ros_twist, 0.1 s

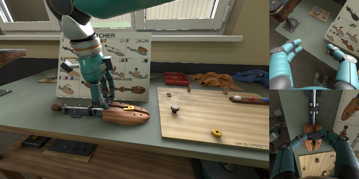R 484 44 75, 19 -12 -98, 97 -14 20, 37, tips 0 -27 145, 12 21 146, -12 33 148. L 507 349 259, 60 16 -79, 26 -97 0, 69, tips 0 44 145, 12 -43 147, -12 -43 147. Base. Head -7 28. Camera 197 -11 253, 88 -11 -46, -12 -99 0

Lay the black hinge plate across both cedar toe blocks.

right_twist: {linear: {x: 0.002, y: 0.003, z: -0.015}, angular: {x: 0.18, y: 0.07, z: -0.09}}
right_gripper: {position: 0.022}
right_thumb: {thumb_x: 0.000, thumb_y: 0.000, thumb_z: 0.000}
right_index: {index_x: 0.000, index_y: 0.000, index_z: 0.000}
right_middle: {middle_x: 0.000, middle_y: 0.000, middle_z: 0.000}
left_twist: {linear: {x: 0.000, y: 0.000, z: 0.000}, angular: {x: 0.00, y: 0.00, z: 0.00}}
left_gripper: {position: 0.070}
left_thumb: {thumb_x: 0.000, thumb_y: 0.000, thumb_z: 0.000}
left_index: {index_x: 0.000, index_y: 0.000, index_z: 0.000}
left_middle: {middle_x: 0.000, middle_y: 0.000, middle_z: 0.000}
cmd_vel: {linear: {x: 0.000, y: 0.000}, angular: {z: 0.00}}
head: {pan: 0.00, tilt: 0.00}
